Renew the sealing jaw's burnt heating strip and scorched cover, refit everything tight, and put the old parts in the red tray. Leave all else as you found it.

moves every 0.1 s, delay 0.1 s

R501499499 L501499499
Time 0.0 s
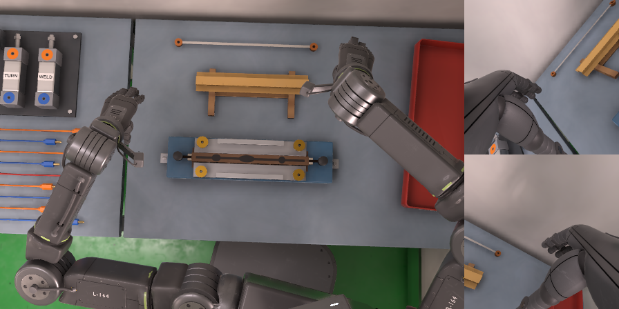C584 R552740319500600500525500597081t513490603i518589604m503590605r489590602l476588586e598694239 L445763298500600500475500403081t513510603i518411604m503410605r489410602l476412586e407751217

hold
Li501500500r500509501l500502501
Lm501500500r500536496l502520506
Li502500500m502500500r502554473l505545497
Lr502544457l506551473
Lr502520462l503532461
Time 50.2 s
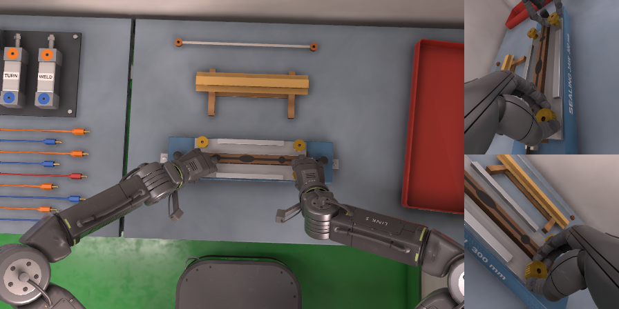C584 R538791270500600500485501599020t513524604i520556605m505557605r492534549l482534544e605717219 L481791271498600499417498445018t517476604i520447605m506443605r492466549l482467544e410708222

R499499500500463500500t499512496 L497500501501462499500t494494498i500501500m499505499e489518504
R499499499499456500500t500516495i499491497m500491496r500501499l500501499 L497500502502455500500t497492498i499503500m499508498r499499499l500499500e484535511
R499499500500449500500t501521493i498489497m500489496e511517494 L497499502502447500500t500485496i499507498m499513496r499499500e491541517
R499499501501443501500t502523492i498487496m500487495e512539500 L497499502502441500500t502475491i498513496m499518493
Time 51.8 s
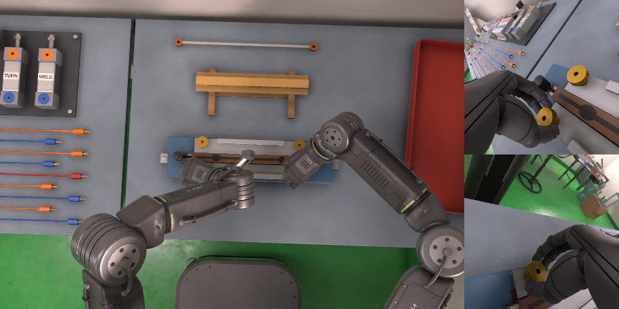C584 R537791270499600500426499432024t513521604i521557605m506558605r491536547l482535543e596734230 L480791272500600500593500462024t514479604i521444605m506441605r491464547l482465543e449702233

Rt500501500m499500500 Lm500501500
Rm500499500 L499500499m500501500
Rt500500501i499496500m500496500r500498509l501498507 Lt498500500i499501500m500504500r500503509l501502507
Rt501508499i499497500m500497499 Lt499490498i499506499m500505498r500503508
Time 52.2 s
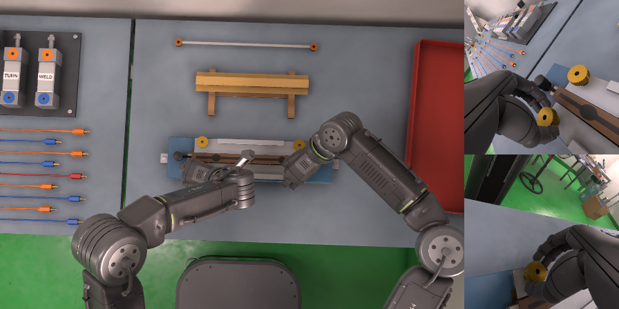C584 R537791270499600500427499432027t512520604i521559605m505559605r491536547l482535543e596734231 L480791272500600500593500463025t514479604i521443605m506441606r491464547l482465543e449702233

Rt502524492i498489497m499490496r500499505l500499504 Lt501478493i498511497m499510496r500501504l500501503
Rt505539480i497482493m499483492r500501498l500501499 Lt502473490i498514496m499512495r500500498l500500498
R499499499t506543475i497478491m499480490r500500498l501500498 Lt503471488i498515495m499513495
Ri497477491m500479490r500500498l501500498 Lt503471487i498516494m500513494r500500498
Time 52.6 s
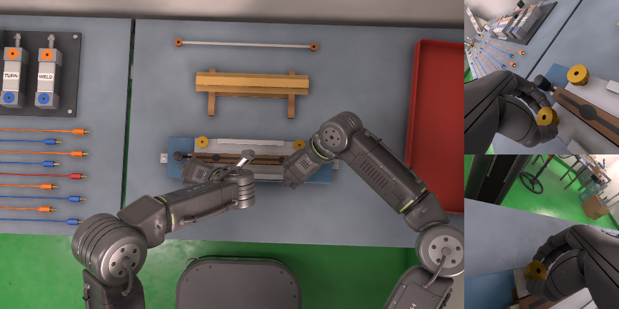C584 R538791270500600500427500432020t513523604i520556605m504556604r491534553l482533548e596734231 L480791272500600500593500463021t513477604i520445605m505443605r492466553l482467548e449702233

Rt505539478m502481491r500500498l500500498e497496501 Lt503473489i498515495m500513495r500500498l501499498
R498496499t502536480i500478491m505485493l500500498 L498497499t502476491i497513496m500511496r500500498
R498494498t498533485i503482494m503488495r500500498l500500498 L498495499t502479492i497512496m500510496r500500498l500500498
Rt495528488i502485495m499490495r500501498 Lt502481494i498510497m500508497r500499498l500500498
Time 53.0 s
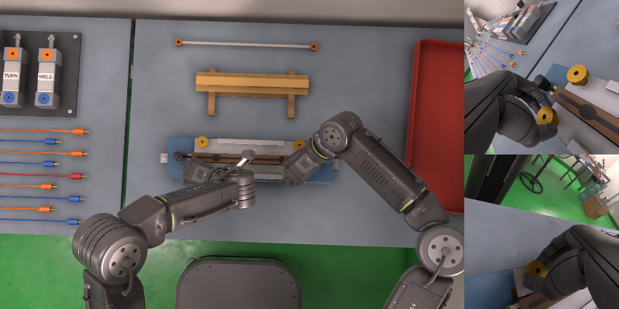C584 R537791271499600500427499432019t517523604i516557605m505554604r491534551l482534546e596733231 L480791272500600500593500463020t513477604i521445605m505443605r492466550l482466545e449702233

Rt493520493i499490498m500493497r500501498l500501498 L499496498t502481494m500507497
Rt493514496i500493499m501496498r500501498 L499497498t502483495i498509497m500506498l500499499
R499496498t495510497i499495499m501497498r500501498 Lt502484495i498508497r500499499
Rt500507498i499498499m501497498l500501499
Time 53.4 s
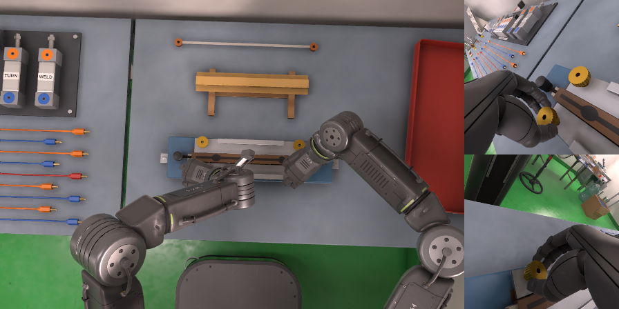C584 R538790270500600500427500432021t510523604i520556605m505556605r492535548l482534544e596732230 L480790272500600500593500463021t513477604i521445605m505443605r492466548l482466543e449702232

Rt503506499 Lt501481494i498510497m500508497
R499494499t504510498i499496499m500494498e496494501 L499495499t501483495i499509498m500507498r500499499e504496497
R499487499i499495499e495487500 L499488499t501485496i499508498m500506498e504491494
R501482497500504500500t502511497e500482496 L498482498500505500500t501486496
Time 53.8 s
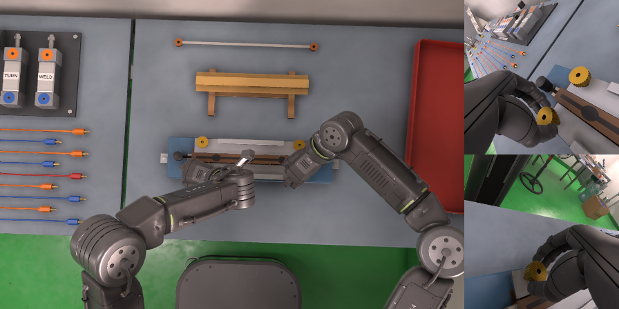C584 R538790270500600500427500432022t510522604i520556605m505557605r492536547l481535543e596731231 L480790272500600500593500463021t514477604i520444605m505443605r492465547l482465543e449701232

R503480495500511500500e509486491 L495481495500513500500t501487496m500505498
R507485492500523499500e522489482 L491485492500527500500i499507498
R511492488500535499500i499494498e534490471 L487492489500541500500t501488497
R515497484500545500500e543497463 L483497486500552500500
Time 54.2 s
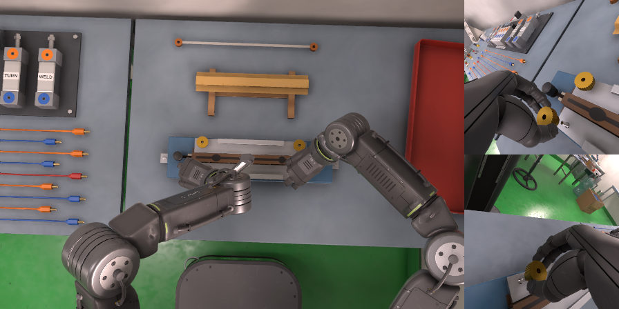C584 R538784269500600500420500440021t511523604i520557605m505557605r492536547l481535543e598726228 L479784271500600500587500451021t514477604i520444605m505442605r492464547l482465543e446696228

R517499482500550500500e546499456 L482499483500558500500t501489497m500504499e429504483
R517499482500552501500 L481500482499561499500i498506498e407528485
R516500482500553501500e538501453 L482501482499561499500e394553483
R515506482500553501500e534508455 L480507484500561499500e395571476
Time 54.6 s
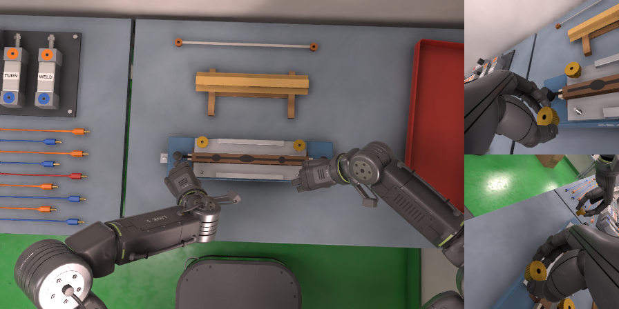C584 R544784264501600500401501489021t511522604i520556605m505556605r492536547l481535543e613725214 L474784266499600499543499410022t514478604i520444605m505442605r492464547l482465543e425696223

R516514482500553500500t503511497e530517458 L479515485501560499500e407580468
R516521482500551501500e525522464 L479522485502559499500e424579461
R515526483500549501500e519525471 L480527485502557499500e443568460
R512531487501541501500e513526481 L483532488501547499500e463555469
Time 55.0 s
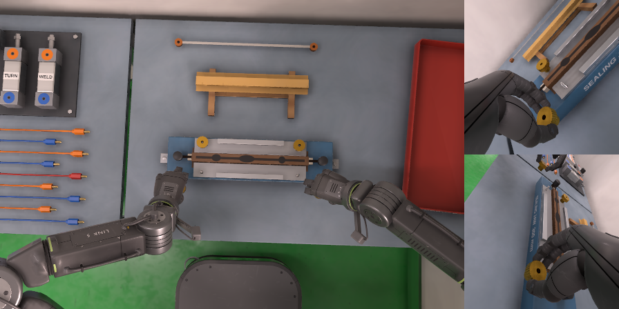C584 R550788259501600499412501547021t512522604i520556605m505556605r492536547l481535543e623729200 L468788261500600498475498403022t514477604i519444605m505442605r492464547l482465543e394719214

R509535491501530501500 L487537492501534499500
R505532495501518501500 L492534496501520500500
R503526497t500510498 L497527498t500490498i500506499
R501516498500504500500t500504499i499498499m500498499 L499517498500504500500t500496499i500503499m500502499
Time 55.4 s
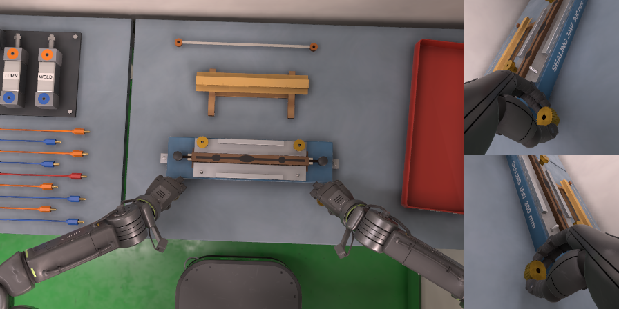C584 R553799255500600500436500577021t513522604i520557605m505556605r492536547l481535543e627736195 L463799258500600500436500423022t514477604i519444605m505442605r492464547l482465543e385734205

Rt500499500i500501500m500501500 Lt500501500i499500500m500499500
Li499499500
Rt500499500i500502500m500502500 Lt500501500i500498500m500498500
Rt500498500i500502500m500502500 Lt500502500i500497500m500497500
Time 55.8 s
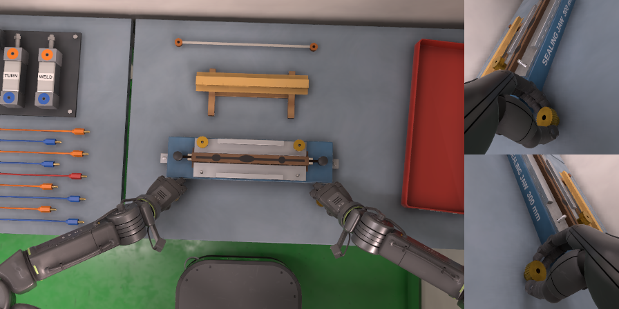C584 R553803255500600500438500579024t513521604i520558605m505557605r492536547l481535543e627738196 L463803258500600500433500426024t513479604i519443605m505441605r492464547l482465543e385736206

Rt500496500i500504500m500504500 Lt500504500i500496500m500496500
Rt500495500i500505500m500505500r500500501l500499503 Lt500505500i500495500m500496500r500500503l500500501
Rr500498505 Lr500501503l500502505
Rm500503500r500499504l501498505 Lr500502506l500501504
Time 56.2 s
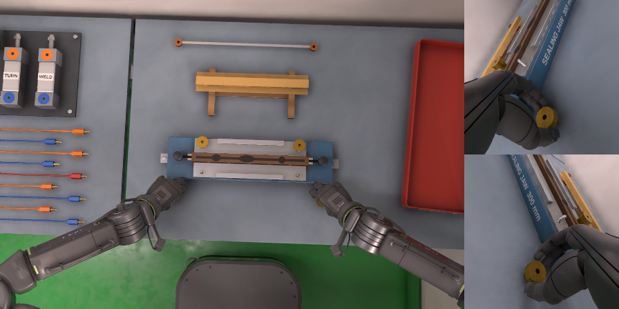C584 R553803255500600500438500579032t512517604i520562605m505561605r492536547l481535543e627738196 L463803258500600500433500426032t513483604i519439605m505437605r492464548l482465543e385736206

Rl500500503 Lt499502500i500499500r500501503l500501502
Rt500499500r500498503l500500502 Lr500500503l500500501
Rr500498503l500500501 Lr500500502l500500501
Rl500500501
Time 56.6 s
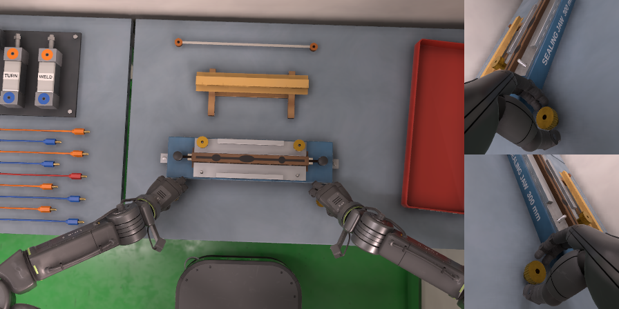C584 R553803255500600500438500579036t512515604i520564605m505564605r492534552l481534548e627738196 L463803258500600500433500426036t513485604i520436605m505436605r492466552l482467547e385736206

Rr500501502l501499502 Lr500501502l501500503
hold
hold
R500491499 L500491499
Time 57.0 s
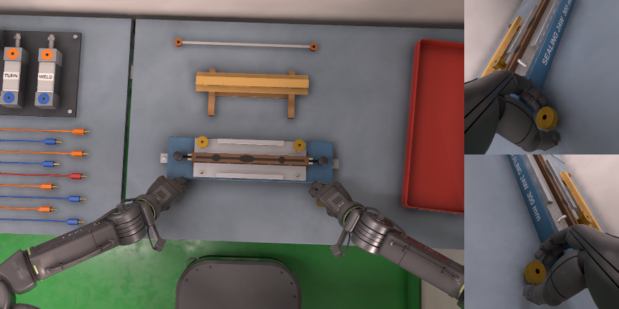C584 R553803255500600500438500579037t512515604i520564605m505564605r492534555l482533550e627738196 L463803258500600500433500426037t512486604i520436605m505436605r492467555l482467550e385736206

R499482500t500503500i500498500m500498500 L501482499t500497500i500502500m500503500
R495472502501502500500t500505500i500496500m500496500 L505472501501497500500t500495500i500505500m500505500
R488468505502505501500m500496500 L512467504502495499500t500495500m500505500
R478466510503510502500t500504500i500496500m500496500 L523466509503490498500t500496500i500504500m500504500
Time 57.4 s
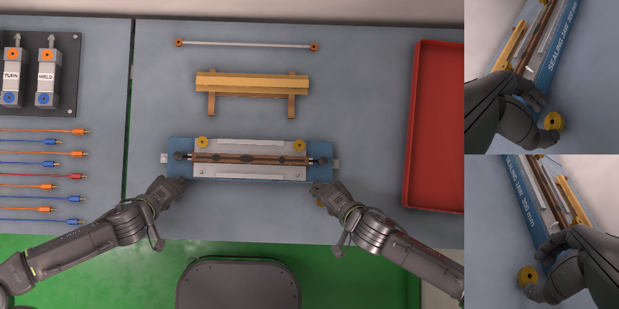C584 R552797256500600500439500579031t512518604i520561605m505562605r492534555l482533550e627737195 L464797258500600500434500425030t513483604i520440605m505440605r492467555l482467550e384735205

R468468515504514503500t500499500i500501500m501500500 L533468513504486497500i500501500m500501500e523479528
R459476520505518503500t501504499i499499500m500498499r500500499e473481544 L543476517505482497500t501493499i500503499m500503499r500499499l500500498e534481540
R453486523506521503500t500501500m500498500r500500501e463483553 L549486519506479496500t500500499i501500500m500501500r499500500l500501500e543486547
R451494524507522503500i499500500m500499500r500500501 L551494519506478496500t500496500i500502500m500503500l500500499
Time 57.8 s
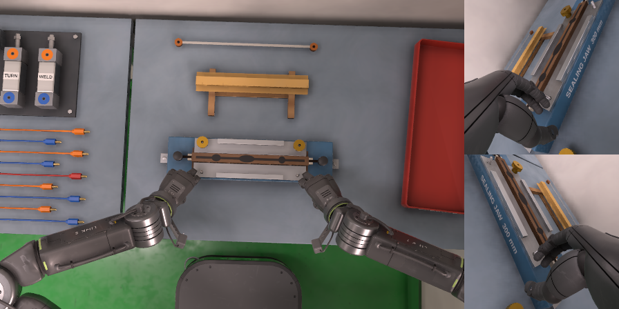C584 R542788261498600504453495588026t513521604i520560605m505559604r492534555l482533550e622732203 L474788263502600504447505415022t513477604i520443605m505443605r492466555l482467549e390729213

R452499523507521503500t500505499i500498500m500498500r500500499l500500499 L549500518506479496500t499502501i500500501m500500501r500500501l500500501
R461509517506517503500t500501500i501500500m500499500r500500499l500500501 L540509514506483497500t500498500i500501500m500501500
R472518511505512502500t500501500l500500501 L528518509505488498500t500502500i500499500m500499500
R485522505t500504500i500498500m500498500r500500499l500500499 L516522504t500501500
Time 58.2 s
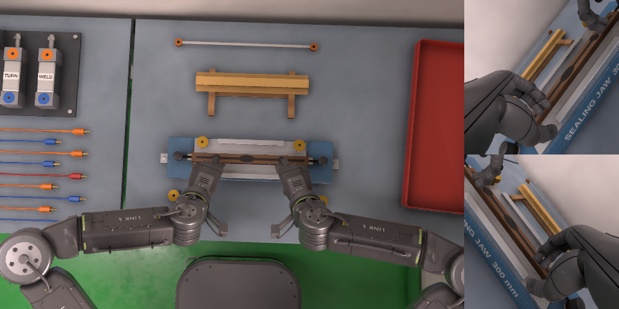C584 R528789268497599511474488596022t513523604i520559605m505557605r492534555l482533550e608729221 L489789269504599511468512406021t513477604i520443605m505444605r492466556l482467550e406727228

R493520501t500499500i500501500m500501500r500500501l500500499 L507521501
R498513500t500503500i500499500m500498500r500501500 L502514499
R499507499t500497501m500501501r500500501l500500501
Li500501500
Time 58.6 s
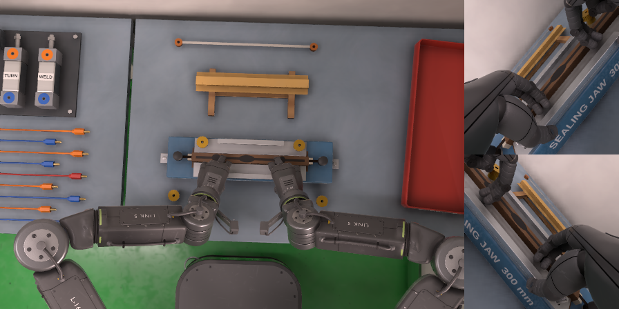C584 R525795270497599513478486596020t513525604i520558605m505556605r492534555l482533549e603734226 L492795270504599513471514405023t513478604i520442605m505443605r492466556l482467550e411732233

Rt500501500i500499500m500498500 Lt500497500i500503500m500503500
Rt500505500i500497501m500495500 Lt500495500i500505500m500505500
Li500505500
Rt500502500i500496500m500495500 Lt500496500i500505500m500505500
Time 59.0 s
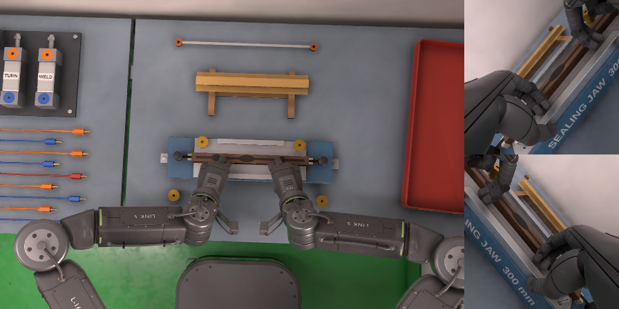C584 R525795269497599514477486596018t513525605i520556606m505554605r492534555l482533550e603734226 L492795270504599513471514405017t513475604i520446605m505446605r492466556l482467550e411733233

Rt500499500i500494500m500495500 Lt500501500i500506500m500505500
Ri500494500m500495500 Lt500501500i500506500m500505500
Ri500494500m500495500 Li500507500m500505500
Ri500493499m500495500 Li500508499m500505500
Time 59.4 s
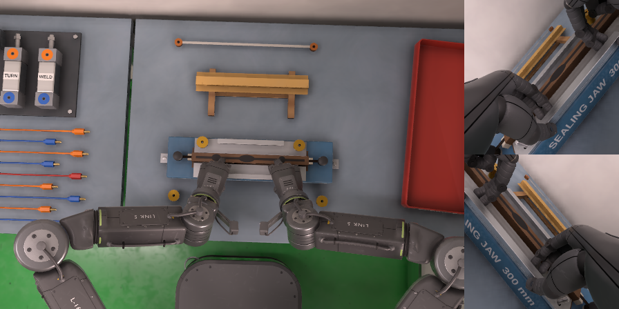C584 R525795270497599514477486596014t513524605i520551606m505549605r492534555l482533550e603734226 L492795270504599514471514405012t513476605i520449606m505452605r492466556l482467550e411732233

Ri500493499m500495500 Li499503499m500505500
Ri499498499m500495500 Lt500497499i499505498m500501499
Rt500507499i499497499m500499500 Lt500492498i498507498m500502499r500500499l500500499
Rt500512497i498495498m500499499r500500498l500500499 Lt501487497i498509498m499503498r500500497l500500498
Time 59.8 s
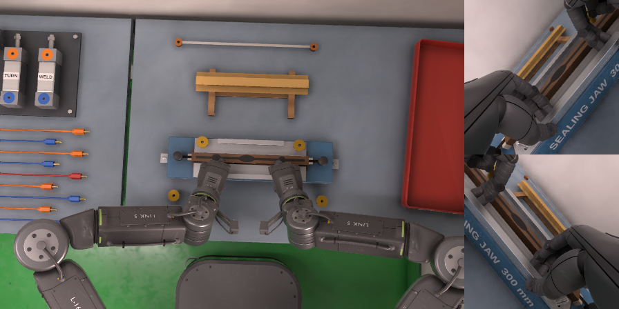C584 R525795270497599514477486596011t513523605i521548606m506545605r492534555l482533550e603734226 L492795271504599514471514405010t513476605i520451606m505454605r492466556l482467550e411732233

Rt501516495i498492497m499497497l501500498 Lt501487497i498510497m499505498l501500498
Rt501514496m499495498r500500497 Lt501487496i498511496m499506497l501500498
Rl501501498 Lm500506497r500500498l501500498
Rt500512496r500500498l501500498 Lt500488496r500500498l500500498
Rm500496498r500500498l500500498 Lr500500498l500500498
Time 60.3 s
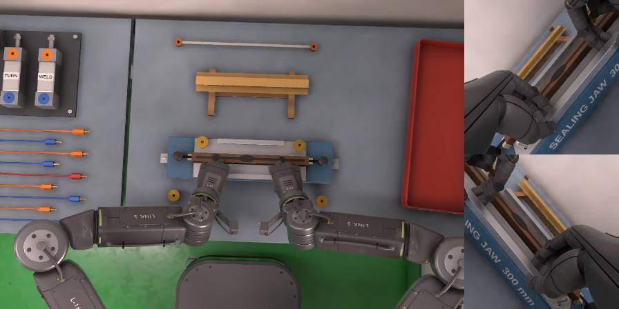C584 R525795270497599514477486596008t513526605i520548606m505545605r492534552l483533548e603734226 L492795270504599514472514405008t513474604i521451607m505455605r492466552l483467547e411732233

hold
Rr500500498l500500498 Lr500500498l500500498
hold
Rr500500498l500501498
R501498499 L500499498r500499498l500499499
R501493499e500493499 L500493498e501492499
R501486499r500501499l500501499e500489498 L500487498
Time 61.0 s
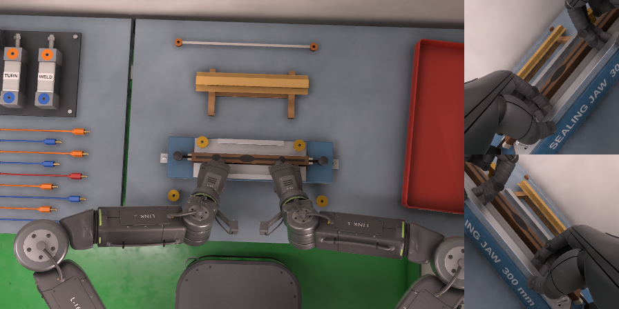C584 R525795270497599514477486596008t513526604i520548606m505545605r492533549l482534544e603734226 L492795270504599514472514405008t513474604i521452607m505455605r492466548l482466544e411732233

R500480498 L500481498
R500479495 L500479495r499499499l500499499
R499481489 L499480489
R499486479t499512496r499501499 L498486478
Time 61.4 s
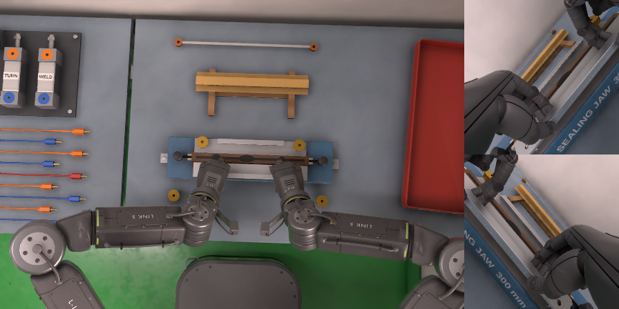C584 R525789269497599513477486596008t513526604i520548606m505545605r492534548l482535543e604730225 L492789270504599513471514405008t513474604i521452607m505455605r492465547l482465543e411729232

R498495467 L498494467
R498508464e500503500 L498507464
R498522467 L498521467
R498534475 L498534475e503519506
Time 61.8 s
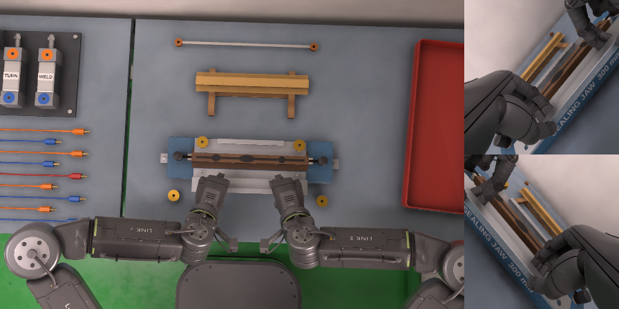C584 R525788259497599514478486596008t513526604i520548606m505545605r491535547l482535543e605729224 L492788260504599514471514405008t513474604i521452606m505455605r491465547l482465543e409728231

R498542484 L498543484e506525508
R499542490 L499542490
R500533495 L500533494
R500520497500500500500t499506499i499496499m500498499 L500520497t499494498i499505498m500502499
